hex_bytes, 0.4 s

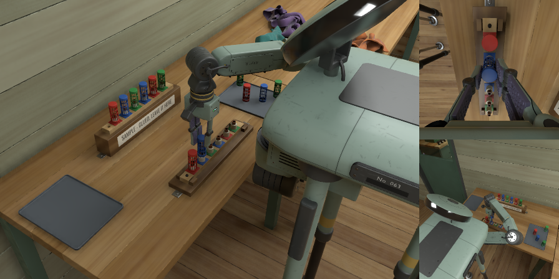R -13 760 933, 0 100 0, -84 0 54, 25. Base. Camera 882, 1 63 77, 100 -1 0

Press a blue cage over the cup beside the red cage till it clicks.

7FB80486D800800800DDC800800800
